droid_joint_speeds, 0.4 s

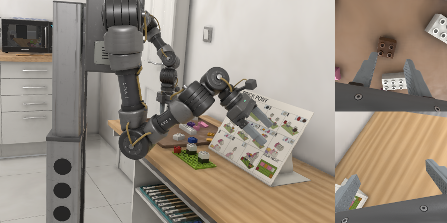R joints 6 -3 22 135 -42 -88 50, 502 -346 252, 75 -22 -63, -42 -89 -19, 110. L joints 72 80 -121 110 -44 -18 -31, 283 522 56, 0 0 -100, 58 -81 0, 45. Torso joints 846. Base. Camera 112 -1443 566, 9 97 -24, 99 -7 7

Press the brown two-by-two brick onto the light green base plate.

[0.00, 0.00, 0.00, 0.00, 0.00, 0.00, 0.00, 0.00, -0.01, 0.02, 0.01, -0.07, 0.01, 0.05, -0.06, 0.59, 0.000, 0.000, 0.000, 0.000]
